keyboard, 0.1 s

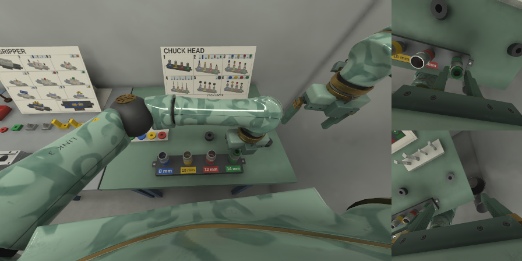R 341 326 244, 1 100 0, 99 -1 -16, 110. L 149 434 193, 0 100 0, 100 0 7, 37. Base. Camera 542, 0 84 55, 100 0 0

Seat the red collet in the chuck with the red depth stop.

L> a6 r6 w3
